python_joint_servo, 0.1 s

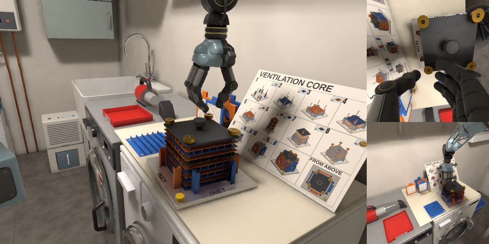R joints -26 34 -52 107 33 55 173, 663 -139 208, 0 1 -100, -84 55 0, 34, tips 0 -30 176, 30 27 178, 0 28 178, -30 27 178. Torso joints 530. Base. Camera 92 -519 402, 71 60 -36, 65 -76 3
arm.servo_j([-0.450, 0.590, -0.901, 1.869, 0.569, 0.962, 3.013])
arm.gripper.move(0.034)
arm.move_thumb(0.000, -0.030, 0.176)
arm.move_index(0.030, 0.027, 0.178)
arm.move_middle(0.000, 0.028, 0.178)
arm.move_ring(-0.030, 0.027, 0.178)
torso.move(0.530)
base.move(0.000, 0.000, 0.000)

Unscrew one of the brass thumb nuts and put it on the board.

arm.servo_j([-0.525, 0.675, -1.028, 1.876, 0.698, 1.001, 2.975])
arm.move_thumb(0.000, -0.029, 0.175)
torso.move(0.529)
